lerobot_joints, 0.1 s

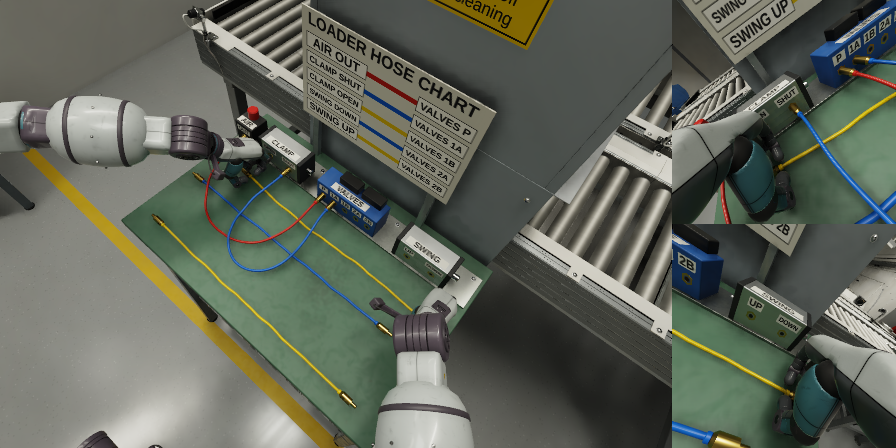R joints 80 54 -66 92 44 -60 49, 828 -344 859, 0 0 -100, 99 -10 0, 8, tips 24 38 133, 26 79 135, 9 54 93. L joints 95 49 -86 91 50 -52 49, 842 247 859, 0 -1 -100, -100 10 0, 8, tips 24 -38 133, 26 -79 135, 9 -54 93. Torso joints 470. Base. Camera 461 -324 1746, 42 29 -86, 65 -76 6
{"right_j1.pos": 80.4, "right_j2.pos": 53.6, "right_j3.pos": -65.6, "right_j4.pos": 92.2, "right_j5.pos": 43.7, "right_j6.pos": -60.4, "right_j7.pos": 48.7, "right_grip.pos": 7, "right_thumb_x.pos": 24.2, "right_thumb_y.pos": 37.9, "right_thumb_z.pos": 133.2, "right_index_x.pos": 26.2, "right_index_y.pos": 78.6, "right_index_z.pos": 134.7, "right_middle_x.pos": 8.8, "right_middle_y.pos": 54.1, "right_middle_z.pos": 93.0, "left_j1.pos": 95.4, "left_j2.pos": 49.0, "left_j3.pos": -86.4, "left_j4.pos": 90.8, "left_j5.pos": 50.4, "left_j6.pos": -51.7, "left_j7.pos": 48.8, "left_grip.pos": 7, "left_thumb_x.pos": 23.9, "left_thumb_y.pos": -37.7, "left_thumb_z.pos": 133.1, "left_index_x.pos": 26.2, "left_index_y.pos": -78.6, "left_index_z.pos": 134.6, "left_middle_x.pos": 8.7, "left_middle_y.pos": -54.1, "left_middle_z.pos": 93.0, "t1.pos": 470.2, "forward.pos": 0.0, "left.pos": 0.0, "turn_left.pos": 0.0}

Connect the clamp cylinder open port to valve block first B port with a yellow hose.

{"right_j1.pos": 80.4, "right_j2.pos": 53.5, "right_j3.pos": -65.6, "right_j4.pos": 92.1, "right_j5.pos": 43.7, "right_j6.pos": -60.4, "right_j7.pos": 48.6, "right_grip.pos": 6, "right_thumb_x.pos": 24.2, "right_thumb_y.pos": 39.9, "right_thumb_z.pos": 133.2, "right_index_x.pos": 26.2, "right_index_y.pos": 76.2, "right_index_z.pos": 135.7, "right_middle_x.pos": 8.8, "right_middle_y.pos": 54.2, "right_middle_z.pos": 93.1, "left_j1.pos": 95.3, "left_j2.pos": 48.8, "left_j3.pos": -86.4, "left_j4.pos": 90.8, "left_j5.pos": 50.4, "left_j6.pos": -51.7, "left_j7.pos": 48.8, "left_grip.pos": 5, "left_thumb_x.pos": 23.9, "left_thumb_y.pos": -40.2, "left_thumb_z.pos": 133.1, "left_index_x.pos": 26.2, "left_index_y.pos": -76.1, "left_index_z.pos": 135.6, "left_middle_x.pos": 8.7, "left_middle_y.pos": -54.2, "left_middle_z.pos": 93.1, "t1.pos": 469.9, "forward.pos": -0.2, "left.pos": 0.0, "turn_left.pos": 0.0}
